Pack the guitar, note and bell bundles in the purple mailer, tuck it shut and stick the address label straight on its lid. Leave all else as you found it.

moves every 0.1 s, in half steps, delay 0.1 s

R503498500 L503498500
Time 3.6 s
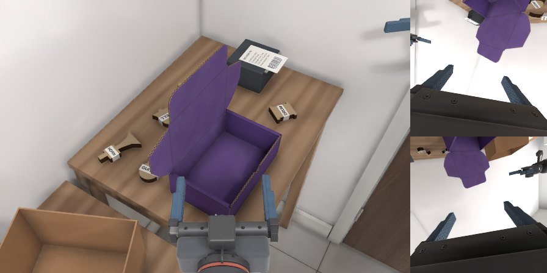C550 R591612399401507490509493401110e721656316 L507620329504507600400509503110e495605149

B502503500
B507511500
B514522500
L495500497 B522533499
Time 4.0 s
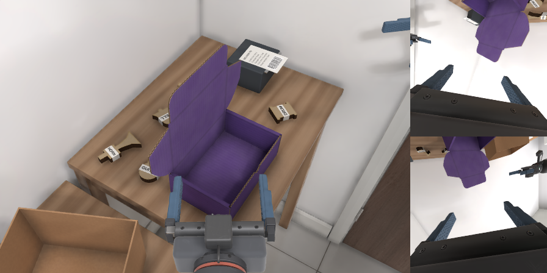C550 R589612399401507490509493401110e719656316 L505619329503507600400508503110e493605149

B527541499
B531548500
B534551500
B535552499
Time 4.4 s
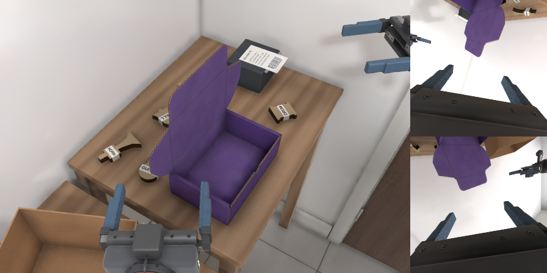C550 R566612396401508490509493401110e699656313 L482620326504507600400509503110e474605146

B533551499
B530546500
B526539500
B520531500
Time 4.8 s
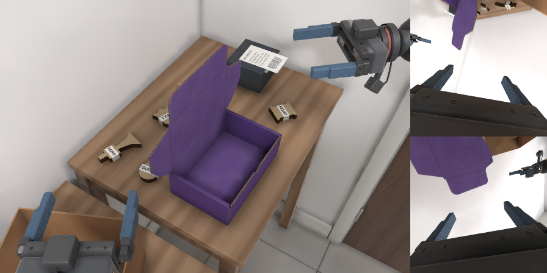C550 R542612392401508491509494401110e675655309 L458620322504507600400509503110e449605143

R508498501 B513521500
B506509500
hold
hold
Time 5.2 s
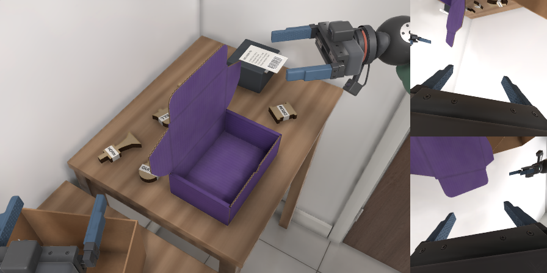C550 R534612391401507491509494401110e665655307 L450620321504507600400509503110e438605142

hold
hold
hold
R499498498 L503506523494500482500e470492534
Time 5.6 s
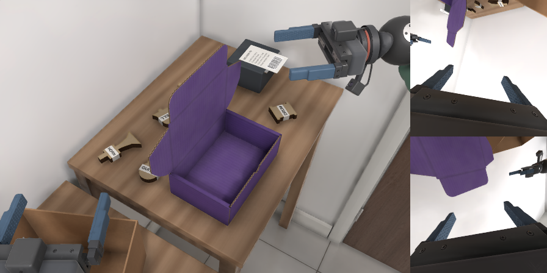C550 R535612391401507491509493401110e665655308 L451620321504507600400509503110e438605142

L513510549487500464500e447488562
L516516566481500454500e441490580
L520526574478500446500e448500589
L519532579475498439480e457510597
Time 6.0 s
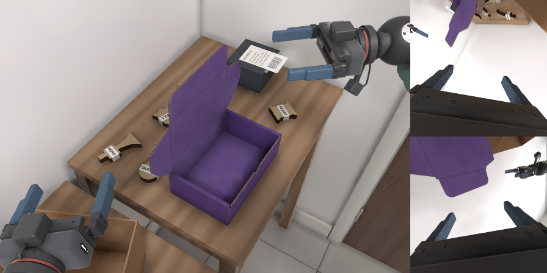C550 R534612391401507491509493401110e665655308 L452623332507516599406535501110e431604151

L520540586471494434500e463518608
L524548601465490426500e463520628
L525556610459488425500e470522643
L527558609456484428500
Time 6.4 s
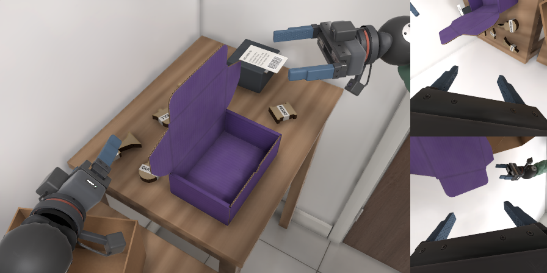C550 R535612391401507491509493401110e665656307 L457633352514532594434574484090e423608174

L531562608454480429500
L533562604454478435500
L532562599453476440500
L531564600448472444500
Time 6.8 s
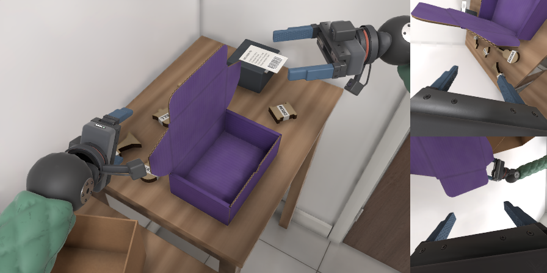C550 R535612392401507491509493401110e665655307 L463646375523553582481585451090e424616202

L528564600448470450500
L526562601447468452500
L524564598444466458500
L524564598441464460500
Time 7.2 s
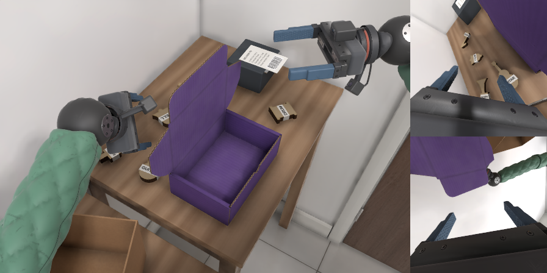C550 R535612392401507491509493401110e665655307 L468661396530571563523559423090e432623232

L520562596443464466500
L519562595441464470500
L518554580450468478500
L514542560462476487500
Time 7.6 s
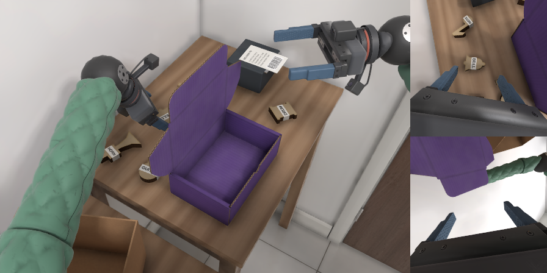C550 R535612392401507491509493401110e665655307 L473675417536585538553514417090e446621266

L508528532477484493500
hold
hold
hold
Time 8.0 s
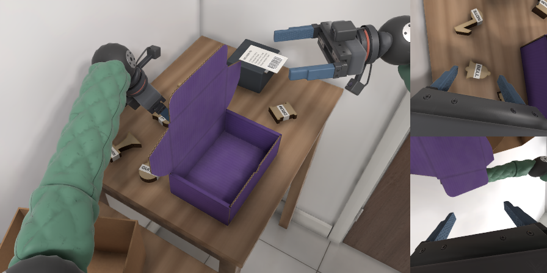C550 R535612392401507491509493401110e665655307 L475680424537588529561499421090e454617281

hold
L500498500
L501502502
L505518503
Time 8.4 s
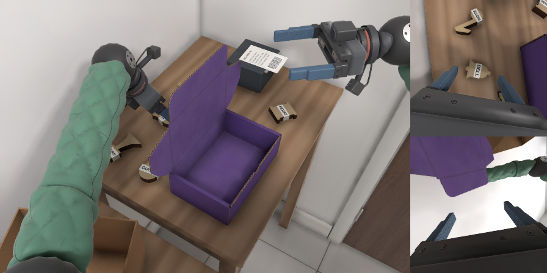C550 R535612392401507491509493401110e665655307 L475680424537588529561500421090e454617281

L510532503
L510538503
L510534503
L506524501
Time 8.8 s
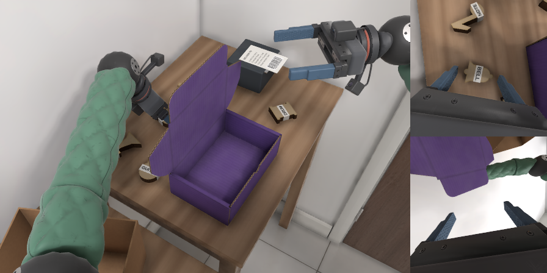C550 R535612392401507491509493401110e665655307 L476687425537588529561500421090e458618283

L503512500500500500460
L500502500500500500460
L502496499500500500460
L500494497500500500460
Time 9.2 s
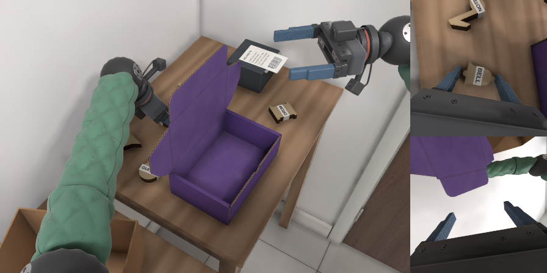C550 R535612392401507491509493401110e665655307 L477690425537588529561500421069e460619285

L500496497502500499490
L500496497503500500490
R498500501506500498500 L499490496501500502490
R495510519527498492500 L497462490500498500500
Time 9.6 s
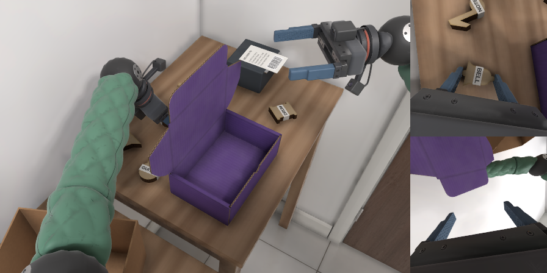C550 R535612392401507491509494401110e665655307 L477690425537588529561500421069e460619284

R490524539549494484500 L494434479500494500500
R485542558570488476500 L485410458503488500500
R482560568582484471460 L479398441503482500500
R480566572586478470460 L473396427504476499500
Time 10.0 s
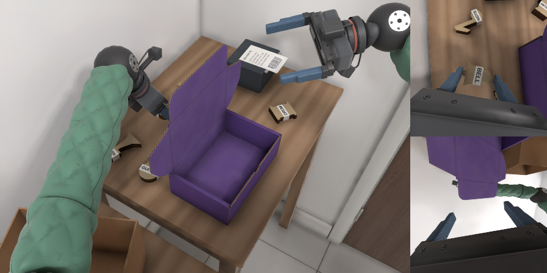C550 R532619402403524491517531406110e667652319 L475676420534588532566502425069e453619277

R479568573586472470460 L474402419503474498500
R474568577585464469460 L472408413506474498500
R469568578580458470478 L471410411506472498500
R462568581579452474500e461454615 L475414407506470495500e459502413
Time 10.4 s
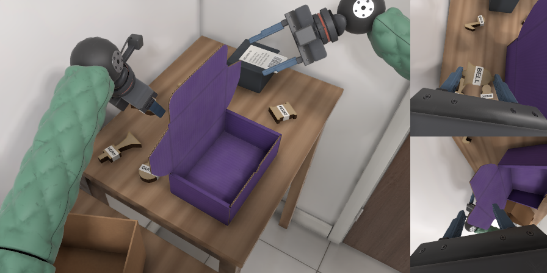C550 R527634418413549493545571446058e670643342 L469656403528587542579504439069e441621258

R459568581576448473500e447456608 L480416406505470493500
R454568580576442473500 L491420398504468492500
R453566576573438473500 L507426393500466490500
R455564566569434474500 L531442391497466487500
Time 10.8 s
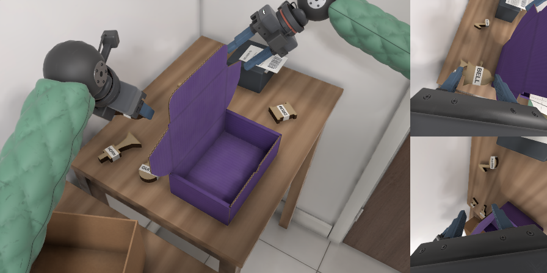C550 R518650435428569493568573511059e662634364 L466639384521584550591502459069e433622237

R459562558566434474500 L554456397493466485500
R463562550563432473500 L577478407489466483500
R463564544562430469500 L595498417485468484500
R466566537558430467500 L606520437482466486500
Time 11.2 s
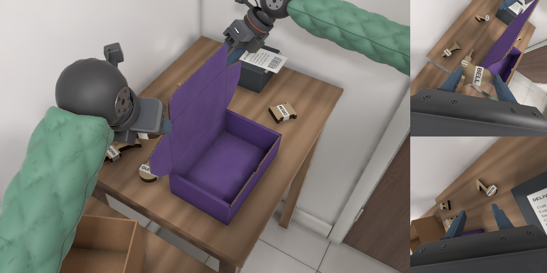C550 R510664448445584498558540571059e649625380 L478632363517585550598490483069e435627222

R466564532552434469500 L606536463483464491500
R471560525539446475500 L600558500485460497500
R481548518525466483500 L580570536491460505500
R492526506511484491500 L553576568496464511500
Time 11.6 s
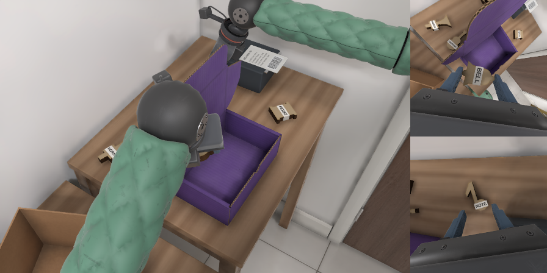C550 R504677455462592506526504597059e636619389 L498642359509590544598485511069e448638224

L532578582500468516500
L519580589502470519500
L516576584504474518500
R499496496 L511564563504480512500
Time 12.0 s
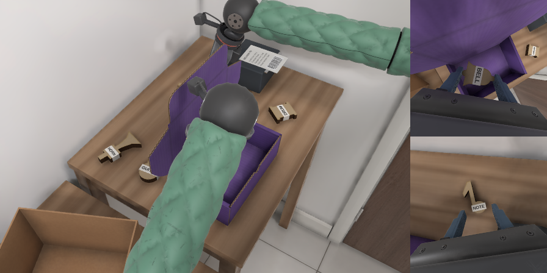C550 R503680455464593508522500598059e633619390 L505658376489590543594496533069e464645239

L505548539503488508500
L501526514
L498506504501498502500
hold
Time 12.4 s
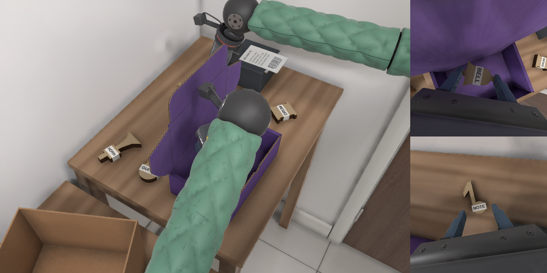C550 R503680455464593508522500598059e633619390 L506668384481588543591500540069e472647246

L500496497
hold
hold
R499494496 L499496496
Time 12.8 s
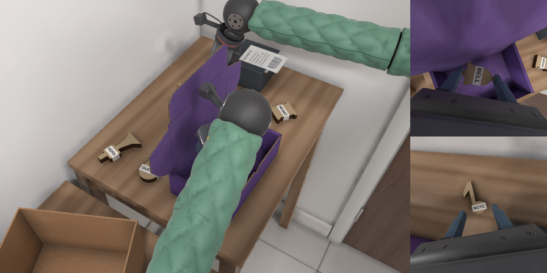C550 R503680455464593508522500598059e633619390 L507667384481588543591500541069e472647246

L499494496
R499494496
hold
hold
R500498497
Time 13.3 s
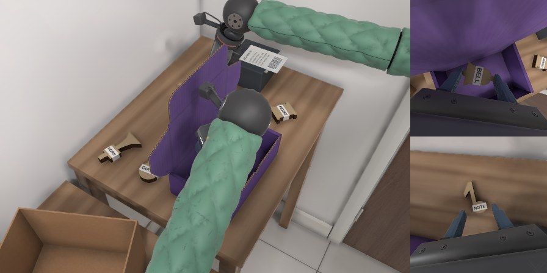C550 R503679455464593508522500598059e633619390 L506667384481588543591500541069e472647246

R499508498 L502498493
R496520498 L501504489501502502500
R494530499 L501532492
R494530499502498499500 L499562496
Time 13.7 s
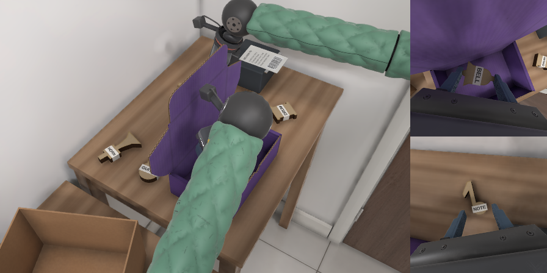C550 R502683455464593507522501598059e632619389 L507668383481588543592500540069e472647245

R496526498 L500578497e511508491
R497520500 L500576497e508506494
R499514498 L500558497
R498506497 L499538496
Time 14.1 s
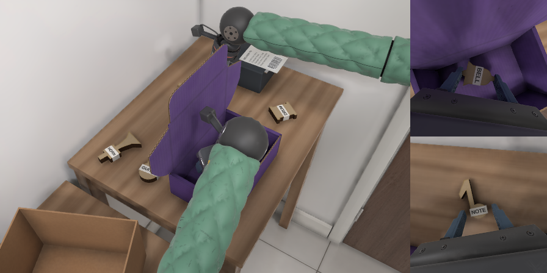C550 R501689455465593508521500598059e630621388 L507684383481588543592500540069e474649241

R500502497 L499520496
R500500497500500500460 L500510497500500500513
R500498497500500500460 L500502497
R499496498500500500460
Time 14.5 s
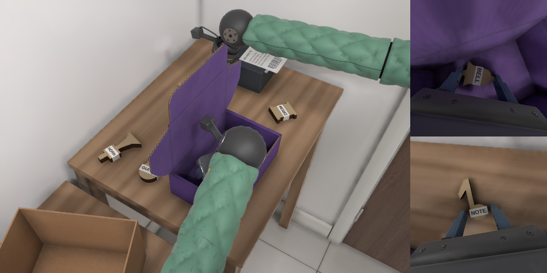C550 R501690455465593507521500598044e629622388 L507689383481588543592500540069e475650240

R499496498500500500463
R500490497501502502500 L500492497
R506464498501506504500 L498470494
R514432502500512510500 L493442488501502502500
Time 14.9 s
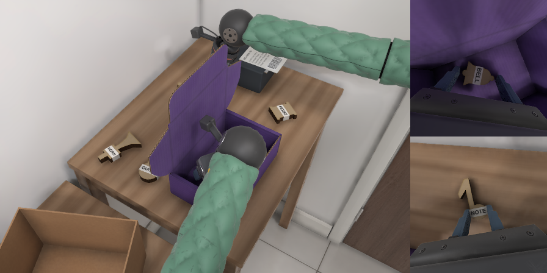C550 R501689455464593508522500598037e629622388 L507688383481588543592500540082e475650240

R531400506497526522500 L481414469503506508500e461484493
R548386506494540535500 L468404446506510513500e441478473
R571396490488546533500 L455418423506516521500e428474447
R586414470483546524500 L444438407507518525460e421470422
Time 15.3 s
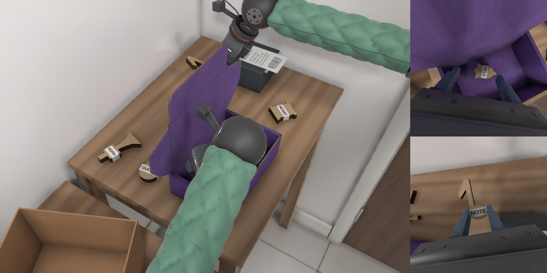C550 R509669457451586515542508590037e643621386 L502671375477585547593505535082e467647236

R595444443478538502500 L435460398508520527460e417464405
R599470422476530483500 L431474399507522528460e418456396
R599488406475526469500 L417480408507526528460e413442393
R589500397479522463500 L411476430509528524480e412432404
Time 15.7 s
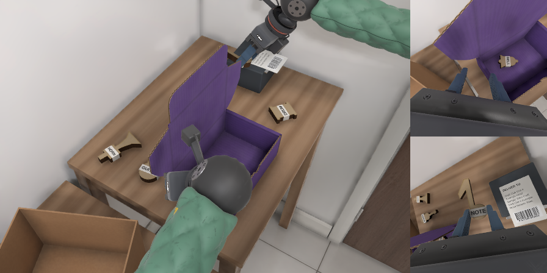C550 R529659444456589515564519574037e664618381 L488663355469577556595523521042e450640216

R568504386486520463500 L399472472508532514500e411422433
R545506376492518468500 L397466518508534504500e414418468
R503504375504514479500 L405466560508532494500e425424511
R469506380514510492500 L420470583506530488500
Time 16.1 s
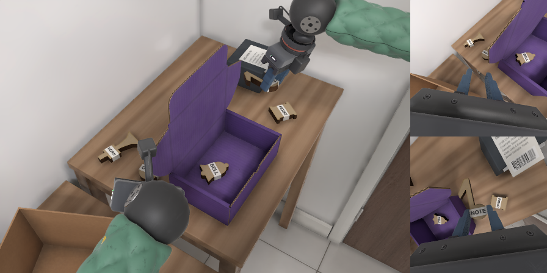C550 R541660421479597512577508563037e672616378 L468658352477571566595530501030e432624201

R442510385518508501500 L434474600502528483500
R434516397521506507500 L447482608499526483500
R447528422518502506500 L471502609489526483500
R467532452511500504500 L495524603479526486500
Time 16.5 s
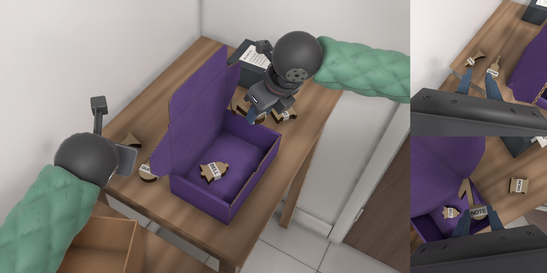C550 R529663399480594526580501560037e665626372 L455654374498572569597519482030e421613212

R487524477505500503500 L531550588464522493500
L561572564454518500500
L583582544450516504500e542492653
R502496499 L581578528451512506500
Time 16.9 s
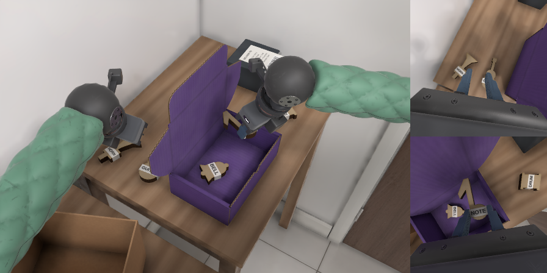C550 R526667395478593529580500560037e663631368 L462667391511588547593508464030e422607240

L567564521459510507500
L546548513471506505500
L521524504484502502500
hold
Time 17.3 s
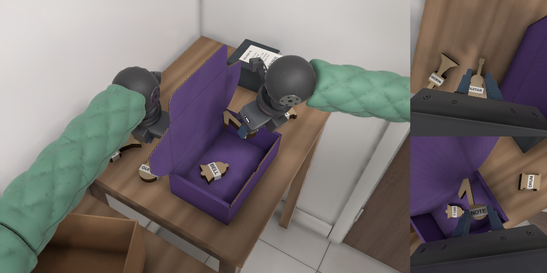C550 R526667395478593529580500560037e663630368 L475680395509597521591501458030e431607262

L499496496
hold
R500502497 L502500499
R502524499 L503514500
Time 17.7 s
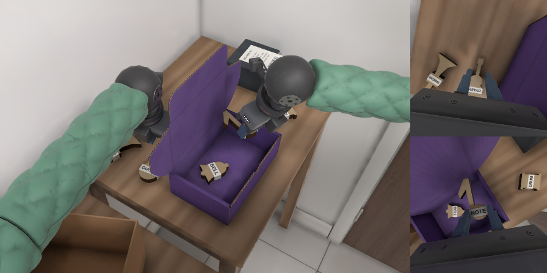C550 R526667395478593529580500560037e663631368 L475680395509597521591500458030e432607264

R500548500 L503530500
R501568502 L503536500
R500578500 L504536502502502499500
R502568499 L501526502
